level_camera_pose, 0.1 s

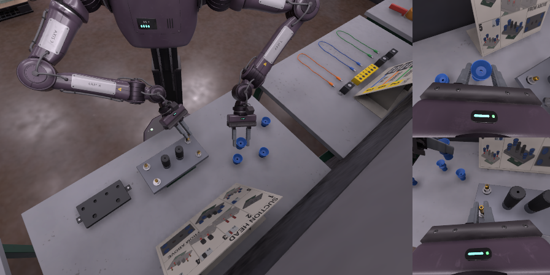R -31 781 438, 60 65 -47, -61 0 -79, 10. L 193 765 393, 7 65 -76, -100 -1 -9, 44. Base. Camera 923, 6 88 48, 100 -6 0
R492695360560565453439500421010 L548691348507565424400499491044 B500500500

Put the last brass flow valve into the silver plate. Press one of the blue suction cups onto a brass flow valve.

R492696359560565453439500421000 L548691348507565424400499491034
